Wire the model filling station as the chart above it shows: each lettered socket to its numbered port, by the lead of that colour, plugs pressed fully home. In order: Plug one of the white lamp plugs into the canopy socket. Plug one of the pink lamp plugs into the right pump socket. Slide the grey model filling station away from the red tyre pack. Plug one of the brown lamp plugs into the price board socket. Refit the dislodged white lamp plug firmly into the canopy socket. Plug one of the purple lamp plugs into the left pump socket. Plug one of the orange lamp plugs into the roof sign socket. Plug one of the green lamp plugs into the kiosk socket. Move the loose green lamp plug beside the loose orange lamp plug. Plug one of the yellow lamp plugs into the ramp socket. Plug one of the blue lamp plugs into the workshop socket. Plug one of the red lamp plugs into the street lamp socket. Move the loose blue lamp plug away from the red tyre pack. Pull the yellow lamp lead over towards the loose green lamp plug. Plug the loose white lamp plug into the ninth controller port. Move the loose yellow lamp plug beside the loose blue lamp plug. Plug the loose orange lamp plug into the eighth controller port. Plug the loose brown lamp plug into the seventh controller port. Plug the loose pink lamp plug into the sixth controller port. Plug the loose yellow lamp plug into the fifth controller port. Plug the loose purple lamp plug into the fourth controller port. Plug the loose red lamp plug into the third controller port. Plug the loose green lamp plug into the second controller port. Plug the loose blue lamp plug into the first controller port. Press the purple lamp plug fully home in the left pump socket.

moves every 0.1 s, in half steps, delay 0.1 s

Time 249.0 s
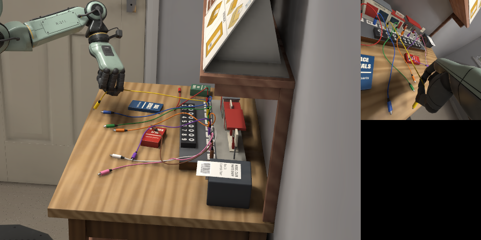C526 R452699689487598489557499418000t522548629i527561630m508554576r487552568e369642667

R532576507
R532558501502502500500
R528544499
R518526500
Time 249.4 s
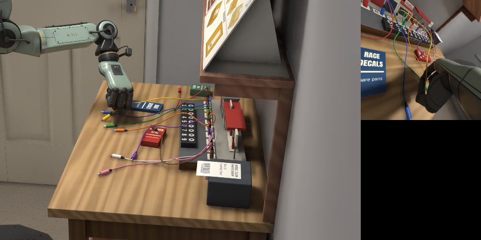C526 R459712689485598490556500417000t522548629i527561630m508554576r487552568e376642672

R508510500
hold
hold
hold
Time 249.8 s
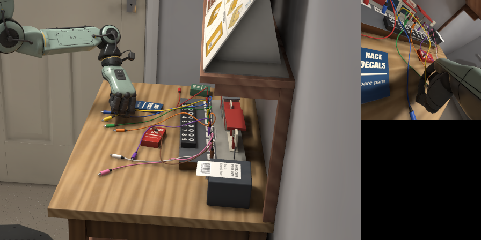C526 R460714689486598490556500417000t522548629i527561630m508554576r487552568e377642672

hold
hold
hold
hold
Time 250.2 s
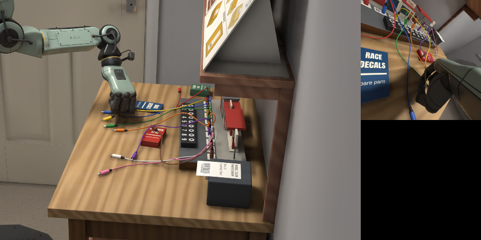C526 R460714689486598490556500417000t522548629i527561630m508554576r487552568e376642672

hold
R500502500
hold
hold
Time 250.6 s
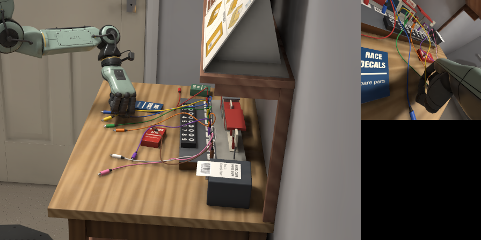C526 R460714689486598490556500417000t522548629i527561630m508554576r487552568e377642672

hold
hold
hold
hold
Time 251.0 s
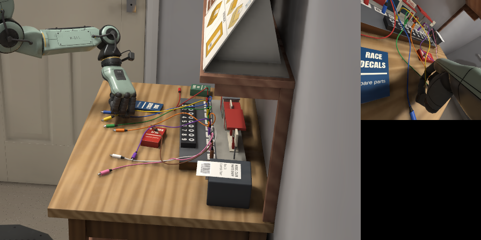C526 R460714689486598490556500417000t522548629i527561630m508554576r487552568e377642672

hold
hold
hold
hold
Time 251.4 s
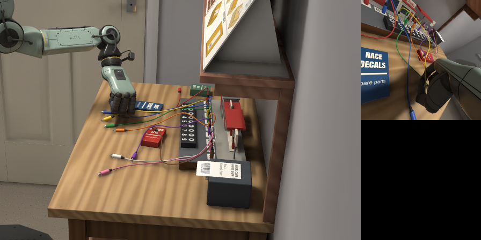C526 R460714689486598490556500417000t522548629i527561630m508554576r487552568e377642672

hold
hold
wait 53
R492500500
R486500500
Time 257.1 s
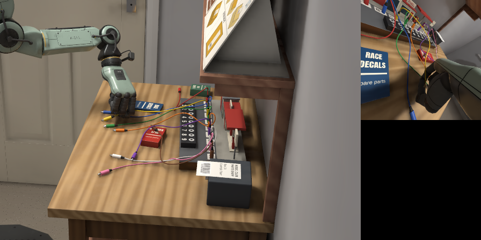C526 R460714690486598490556500417000t522548629i527561630m508554576r487552568e376642672

R478498500
R474498498
R472500499
R474502498
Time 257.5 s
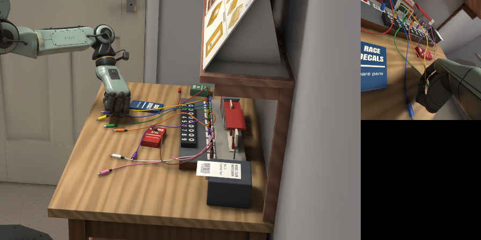C526 R455714689486599490556500417000t522548629i527561630m508554576r487552568e373642670

R482500500
R488500500
hold
hold
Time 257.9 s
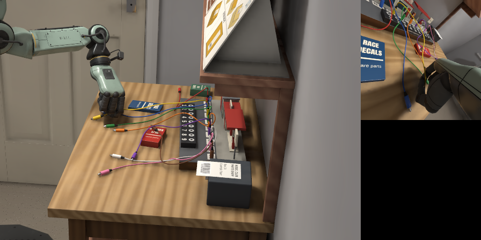C526 R451714689486599490556500417000t522548629i527561630m508554576r487552568e370642668

hold
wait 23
Rt501504499i500495498r500499500
Rt498492506i497507505m500499505r500498504
Rt497479510i495526511m500498509r500497508
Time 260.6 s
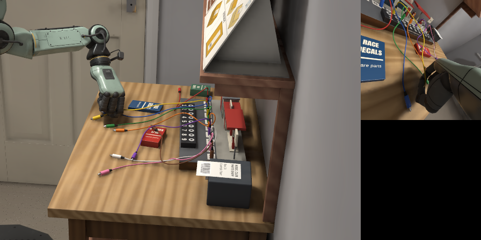C526 R451714689486598490556500417000t521546630i526562632m508553577r487551569e370642668

Rt496471510i495531510m500500508r500499507
Rt499476506i495527506m500500508r500499507
Rt500486503m500500506r500499505
Rm500500504
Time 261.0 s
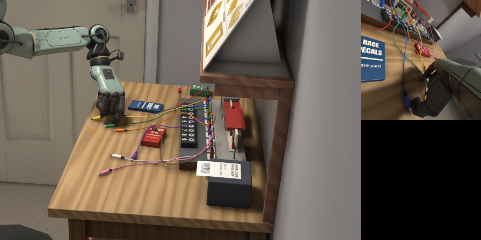C526 R451714689486598490556500417035t519519640i520594642m508552587r487549577e370642668

R500496500
R500494500
R500492500t501500500
R500490500
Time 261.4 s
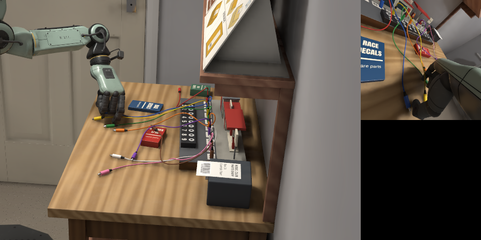C526 R451713689486598490556500417040t519515641i519596642m508552590r487548579e370642668

R500488500
R500488500
R500490500
R500494500
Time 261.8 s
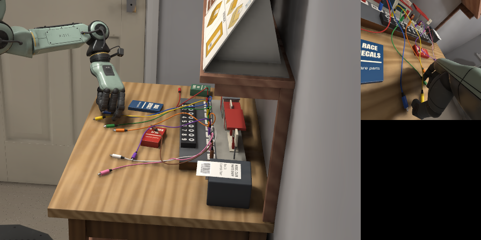C526 R451710689486599490556500417040t520515641i519596642m508552590r487548579e370642667

hold
hold
hold
hold
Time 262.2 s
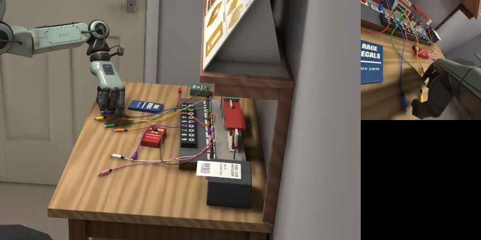C526 R451710689486598490556500417040t520515641i519596642m508552590r487548579e370642667

hold
hold
hold
hold
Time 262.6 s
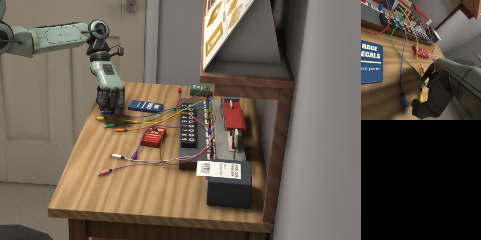C526 R451710689486598490556500417040t520515641i519596642m508552590r487548579e370642667

hold
hold
hold
hold
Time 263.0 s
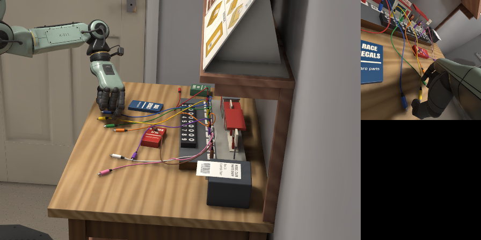C526 R451710689486598490556500417040t520515641i519596642m508552590r487548579e370642667

hold
hold
hold
hold
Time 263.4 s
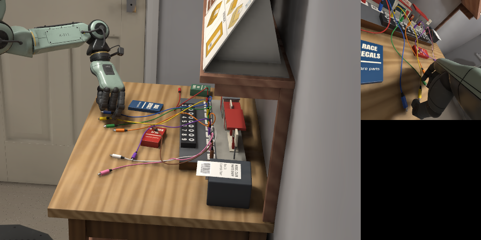C526 R451710689486598490556500417040t520515641i519596642m508552590r487548579e370642667

hold
hold
hold
hold
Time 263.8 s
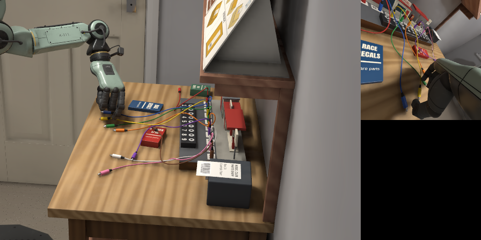C526 R451710689486598490556500417040t520515641i519596642m508552590r487548579e370642667

hold
hold
R504484490500496506500t500501498i501499498
R508468480502492514500t501504492i502496492
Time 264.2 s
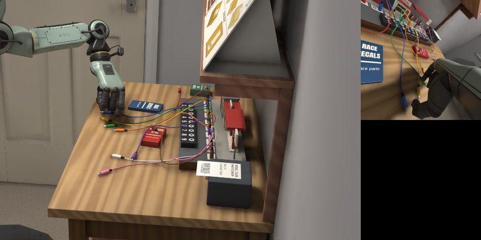C526 R451709689484598490557501418039t520516641i520596642m508552590r487548579e370642667

R513464472503486528500t502507488i502493489
R517466468505480540500t502509490i502491491
R521470464509476544500t501504495i501496496
R523476460513472546500t500503498i500497499
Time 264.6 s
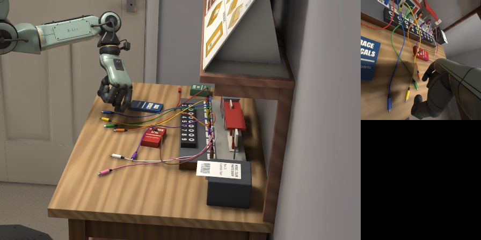C526 R454701681460591491565522427026t522525629i522587630m508552590r487548579e376642671

R521480458517468546500t500501500i500498500
R521482456521466544500
R521486454527464542500t500502500
R521488452533460539500i500498500
